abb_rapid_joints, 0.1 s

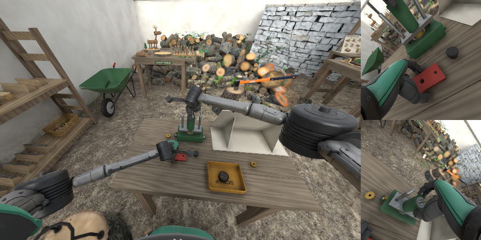R joints 82 14 -92 70 -134 67 -113, 614 -3 175, 1 -5 -100, 100 -2 1, 42, tips 15 18 125, 23 74 126, 5 75 126, -10 43 56, -22 42 51. L joints 36 34 -68 100 11 -66 65, 464 75 15, 0 0 -100, -100 4 0, 66, tips 15 -6 124, 24 -87 126, 7 -87 125, -10 -40 66, -21 -39 60. Torso joints 346. Base. Head 5 40. Camera 101 7 610, 74 7 -67, 9 -100 0
T_ROB_R: MoveAbsJ [82.0,13.7,-92.2,70.1,-133.7,67.5,-112.8], vmax, fine, tool0;
T_ROB_R: g_MoveTo 42.4;
T_ROB_R: Set_thumb [14.6,17.5,124.6];
T_ROB_R: Set_index [23.4,74.4,125.5];
T_ROB_R: Set_middle [5.3,75.4,125.9];
T_ROB_R: Set_ring [-10.3,43.1,56.0];
T_ROB_R: Set_little [-22.0,41.6,51.1];
T_ROB_L: MoveAbsJ [36.2,34.0,-67.7,99.9,11.1,-66.0,65.1], vmax, fine, tool0;
T_ROB_L: g_MoveTo 66.4;
T_ROB_L: Set_thumb [15.0,-6.0,124.1];
T_ROB_L: Set_index [23.9,-87.5,125.7];
T_ROB_L: Set_middle [6.7,-87.3,125.4];
T_ROB_L: Set_ring [-9.8,-40.0,66.3];
T_ROB_L: Set_little [-21.1,-38.8,59.9];
Set_torso [345.8];
Set_base [0.0,0.0,0.0];
Set_head [5.1,39.9];

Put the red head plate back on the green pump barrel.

T_ROB_R: g_MoveTo 53.3;
T_ROB_R: Set_thumb [14.6,10.0,124.6];
T_ROB_R: Set_index [23.5,81.9,125.5];
T_ROB_R: Set_middle [5.3,83.4,125.4];
T_ROB_R: Set_ring [-10.3,42.6,58.0];
T_ROB_R: Set_little [-22.0,41.1,53.1];
T_ROB_L: MoveAbsJ [36.2,34.1,-67.7,99.9,11.2,-66.0,65.1], vmax, fine, tool0;
T_ROB_L: g_MoveTo 59.2;
T_ROB_L: Set_thumb [15.0,-12.5,124.1];
T_ROB_L: Set_index [23.9,-83.0,125.7];
T_ROB_L: Set_middle [6.7,-81.3,125.4];
T_ROB_L: Set_ring [-9.9,-40.0,66.2];
T_ROB_L: Set_little [-20.9,-38.7,59.9];
Set_base [0.1,0.0,0.0];
Set_head [5.2,39.9];
